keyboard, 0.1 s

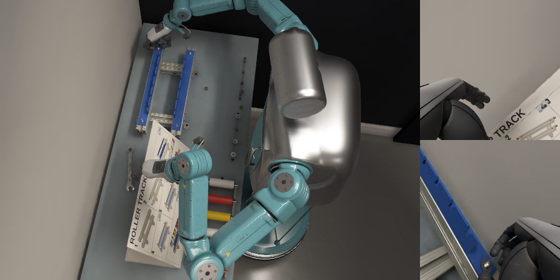R -146 1506 1096, 0 100 -1, -98 0 -21, 16, tips 17 25 107, 17 69 108, 6 44 74. L -97 1223 439, 0 100 0, 99 0 -14, 96, tips 15 12 123, 21 -106 124, 4 -106 125. Base. Camera 2365, 4 91 42, 100 -4 0

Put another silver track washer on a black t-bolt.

R> d1 r4 s1
